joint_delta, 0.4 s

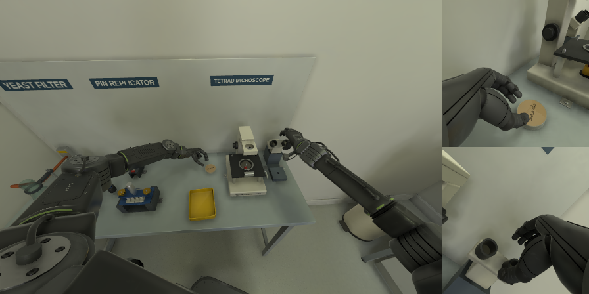R joints 61 31 -69 79 16 -27 52, 713 -82 190, 53 21 -82, 76 31 57, 52, tips 12 7 104, 18 71 106, 3 72 105, -10 73 102, -23 74 92. L joints 55 54 -81 67 141 -32 -27, 585 271 55, -7 -65 -76, -99 15 -3, 25, tips 13 -20 105, 19 -58 105, 5 -58 105, -9 -34 55, -18 -33 50. Torso joints 781. Base. Camera 133 28 636, 69 23 -69, 32 -95 0

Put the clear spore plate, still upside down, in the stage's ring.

R499499500499499501500501t500500500m500500500r500500500l500501500 L484499520495489508519501t500500500i500501500r500500500l501500499 T501 B500500500
